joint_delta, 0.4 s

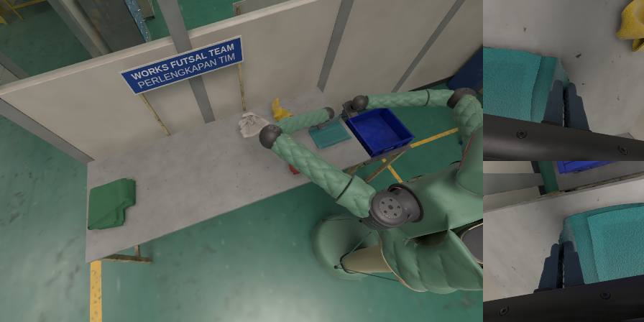R joints 74 44 -90 109 55 -75 -21, 786 -152 913, 35 0 -94, -94 -2 -35, 4. L joints 93 33 -115 107 63 -64 -5, 781 75 912, 35 1 -94, 94 1 35, 4. Torso joints 756. Base. Camera 35 746 2160, 47 -7 -88, -31 -95 -9

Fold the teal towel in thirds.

R469534472588348520596496 L477510476582324468632496 T502
